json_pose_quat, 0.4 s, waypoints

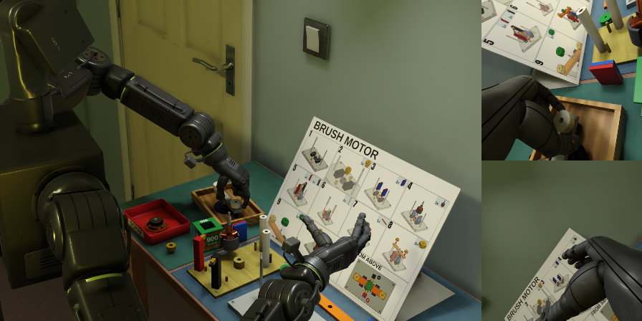R 505 -220 250, 42 89 16, 90 -43 1, 81, tips 13 -10 103, 18 89 104, 3 90 105, -11 90 102, -24 88 86. L 520 214 51, -2 1 -100, -76 65 2, 22, tips 13 -15 104, 12 -64 105, 5 -36 61, -8 -33 53, -18 -33 49. Base. Camera -99 -1059 884, 40 80 -45, 90 -45 0
{"right": {"position": [0.505, -0.220, 0.250], "rotation": [0.404, -0.545, -0.347, -0.647], "gripper": 0.081, "thumb": [0.013, -0.010, 0.103], "index": [0.018, 0.089, 0.104], "middle": [0.003, 0.090, 0.105], "ring": [-0.011, 0.090, 0.102], "little": [-0.024, 0.088, 0.086]}, "left": {"position": [0.520, 0.214, 0.051], "rotation": [0.004, 0.416, -0.909, -0.010], "gripper": 0.022, "thumb": [0.013, -0.015, 0.104], "index": [0.012, -0.064, 0.105], "middle": [0.005, -0.036, 0.061], "ring": [-0.008, -0.033, 0.053], "little": [-0.018, -0.033, 0.049]}, "base": [0.000, 0.000, 0.000]}

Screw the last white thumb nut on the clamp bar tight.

{"right": {"rotation": [0.404, -0.546, -0.348, -0.646]}, "left": {"position": [0.522, 0.214, 0.053], "rotation": [0.000, 0.503, -0.864, 0.001], "thumb": [0.014, -0.015, 0.104], "index": [0.012, -0.063, 0.105], "middle": [0.005, -0.037, 0.062], "ring": [-0.008, -0.033, 0.055], "little": [-0.017, -0.033, 0.049]}}
